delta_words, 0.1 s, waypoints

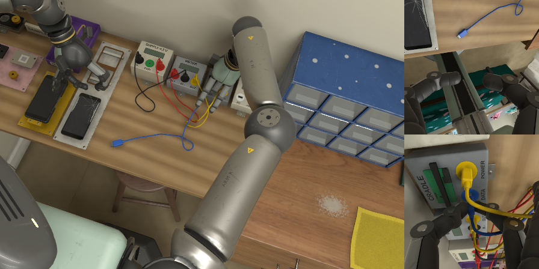R 127 1058 595, -25 97 6, -32 -2 -95, 2, tips 0 -12 144, 23 83 143, 0 8 146, -23 87 142. L -202 917 486, 31 87 -38, 88 -41 -23, 26, tips 0 23 129, 23 -103 129, 0 -21 131, -23 -102 129. Base. Camera 1126, 8 92 37, 100 -9 0

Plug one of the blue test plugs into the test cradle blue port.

R left 2 down 2 close 2t500524486i500500500m500463474r500503498 L left 1 away 1 tipaway 0 open 1t500500500m500499500r500502501 B500500500
